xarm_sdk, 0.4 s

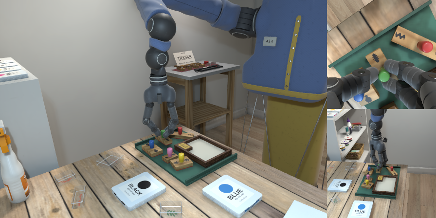R 749 -141 62, 0 0 -100, -75 66 0, 5, tips 0 -15 176, 15 13 178, -15 12 178. Camera 1267 474 441, -61 -71 -34, -74 67 -5
arm.set_servo_cartesian([749.0, -141.1, 61.8, 179.7, 0.0, -131.4])
arm.set_gripper_position(30)
arm.move_thumb(0.0, -15.2, 176.2)
arm.move_index(15.2, 13.0, 178.3)
arm.move_middle(-15.2, 12.2, 177.8)

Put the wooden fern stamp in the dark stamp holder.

arm.set_servo_cartesian([728.1, -115.1, 81.0, 179.4, -0.3, -155.4])
arm.set_gripper_position(0)
arm.move_thumb(0.0, -11.1, 175.1)
arm.move_index(15.2, 9.6, 177.0)
arm.move_middle(-15.2, 9.2, 176.8)
